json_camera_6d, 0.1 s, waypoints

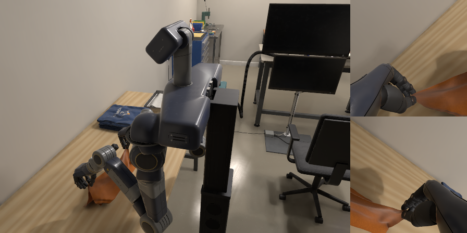R -263 159 1305, -7 86 51, -91 -26 31, 0, tips 15 38 125, 22 51 126, 3 51 126, -13 47 121, -28 49 110. L -378 290 1074, -7 86 51, 92 26 -30, 0, tips 15 -35 125, 21 -49 125, 5 -50 125, -13 -47 122, -27 -49 109. Base. Camera 927, -1 -87 -48
{"right": {"position": [-0.263, 0.159, 1.305], "rotation": [-0.399, 0.449, -0.800, -0.914, -0.259, 0.311], "gripper": 0.000, "thumb": [0.015, 0.038, 0.125], "index": [0.022, 0.051, 0.126], "middle": [0.003, 0.051, 0.126], "ring": [-0.013, 0.047, 0.121], "little": [-0.028, 0.049, 0.110]}, "left": {"position": [-0.378, 0.290, 1.074], "rotation": [0.391, -0.447, 0.805, 0.918, 0.256, -0.304], "gripper": 0.000, "thumb": [0.015, -0.035, 0.125], "index": [0.021, -0.049, 0.125], "middle": [0.005, -0.050, 0.125], "ring": [-0.013, -0.047, 0.122], "little": [-0.027, -0.049, 0.109]}, "base": [0.000, 0.000, 0.000]}

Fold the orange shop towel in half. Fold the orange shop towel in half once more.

{"right": {"position": [-0.255, 0.145, 1.284], "rotation": [-0.331, 0.463, -0.822, -0.940, -0.240, 0.243], "gripper": 0.000, "thumb": [0.016, 0.054, 0.120], "index": [0.021, 0.043, 0.123], "middle": [0.004, 0.047, 0.124], "ring": [-0.013, 0.048, 0.121], "little": [-0.027, 0.050, 0.110]}, "left": {"position": [-0.352, 0.278, 1.046], "rotation": [0.334, -0.460, 0.823, 0.939, 0.242, -0.246], "gripper": 0.001, "thumb": [0.017, -0.050, 0.120], "index": [0.020, -0.041, 0.122], "middle": [0.004, -0.047, 0.124], "ring": [-0.013, -0.047, 0.122], "little": [-0.028, -0.049, 0.109]}, "base": [0.000, 0.000, 0.000]}
